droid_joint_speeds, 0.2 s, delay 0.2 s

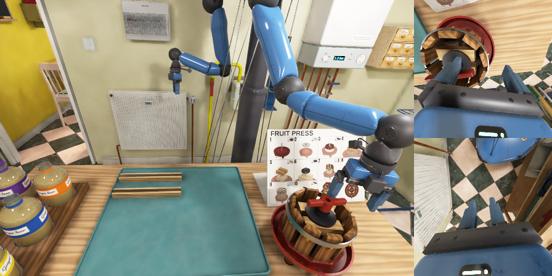R joints 14 -22 133 0 -111 -14, 284 -268 199, 0 0 -100, 0 100 0, 30. L joints 89 34 65 1 -99 -39, 89 765 201, 1 0 -100, -76 64 -1, 93. Torso joints 829. Base. Camera 624 925 617, -37 -76 -53, -91 41 5

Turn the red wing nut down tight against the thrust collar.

[0.03, 0.01, -0.01, 0.01, 0.00, -0.03, 0.68, -0.22, 0.19, -0.34, 0.01, 0.14, 0.52, 0.01, 0.000, 0.000, 0.000, 0.00]
